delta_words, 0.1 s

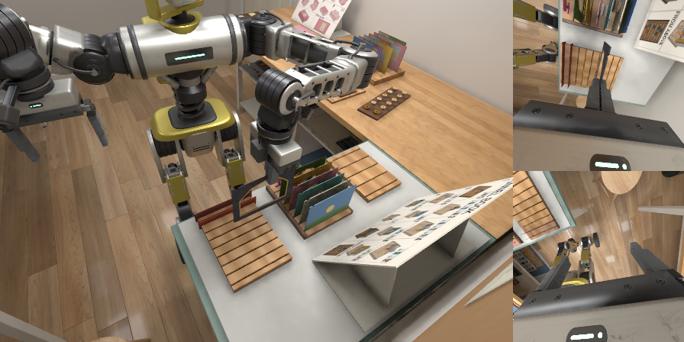R -352 360 392, 0 100 0, -92 0 -38, 110. L 41 447 395, 0 100 0, 50 0 -87, 1. Base. Camera 700, 1 73 68, 100 -2 0

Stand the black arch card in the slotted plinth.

R right 0 tipaway 0 L right 24 up 15 away 45 tipaway 0 close 1 B500500500
